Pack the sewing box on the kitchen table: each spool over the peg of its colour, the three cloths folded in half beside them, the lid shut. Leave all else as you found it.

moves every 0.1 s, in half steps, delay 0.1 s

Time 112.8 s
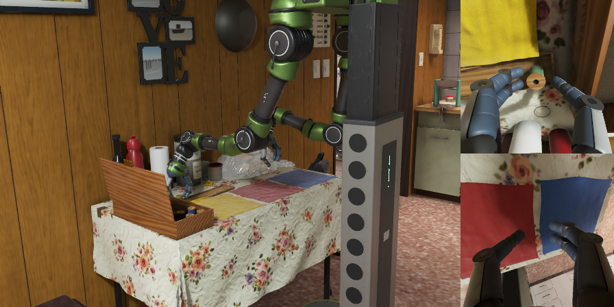C513 R545633788522595522566469568039t500471645i512527647m488527647e612592735 L441651723500600500415500447043t500531645i512471647m488471647e518582673

Lt500496500i500506500m500505500
Lt500496500i500505500m500505500
Lt500496500i500506500m500505500
Lt500496500i500506500m500505500
Lt500496500i500506500m500505500
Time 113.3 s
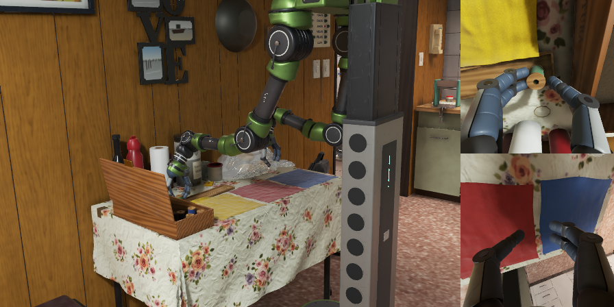C513 R545633788522595522566469568039t500471645i512527647m488527647e612592735 L441651723500600500415500447027t500524645i512480647m488479646e518582673

Lt500496500i500506500m500505500
Lt500499500i500506499m500505500
Lt500499500i500502499m500501500
Lt500494498i500504498m500503498
Lt500490496i500506497m500506497
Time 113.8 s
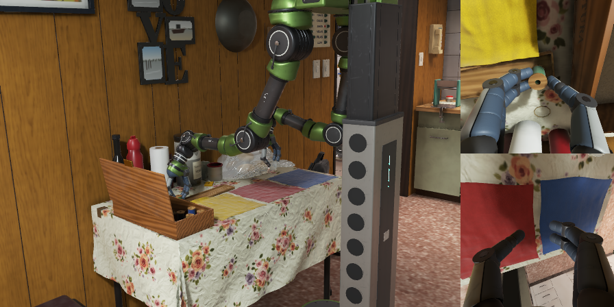C513 R545633788522595522566469568039t500471645i512527647m488527647e612592735 L441651723500600500415500447022t500522646i512484647m488483647e518582673

Lt500488496i500508497m500507497
Lt500490497
hold
Lm500508498
hold
hold
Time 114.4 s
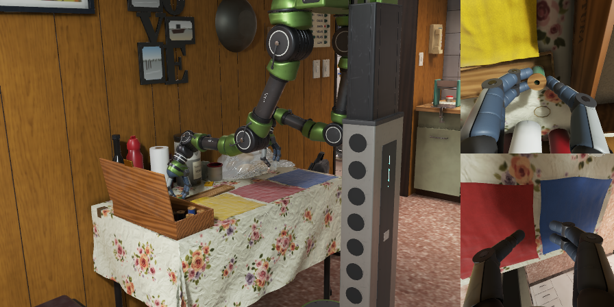C513 R545633788522595522566469568039t500471645i512527647m488527647e612592735 L441651723500600500415500447020t500520645i512484646m488483646e518582673

L501486498
L501470498
L501448498
L501428496
L506410485499496502500
